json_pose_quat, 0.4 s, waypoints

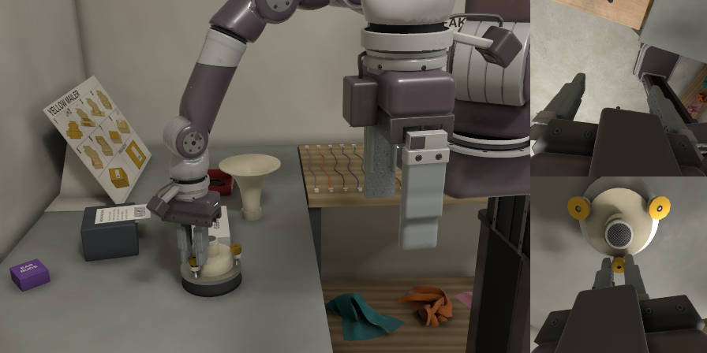R 482 -21 900, 1 0 -100, -91 41 -1, 20. L 277 461 1195, -1 0 -100, 0 -100 0, 94. Base. Camera 429 900 1399, -8 -93 -36, -99 10 -3
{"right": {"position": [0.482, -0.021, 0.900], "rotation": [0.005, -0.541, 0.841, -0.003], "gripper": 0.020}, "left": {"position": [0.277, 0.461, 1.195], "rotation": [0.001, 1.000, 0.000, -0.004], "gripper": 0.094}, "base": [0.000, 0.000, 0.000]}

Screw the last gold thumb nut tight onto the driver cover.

{"right": {"position": [0.482, -0.021, 0.901], "rotation": [0.004, -0.304, 0.953, 0.002], "gripper": 0.014}, "left": {"rotation": [0.000, 1.000, 0.000, -0.003]}}
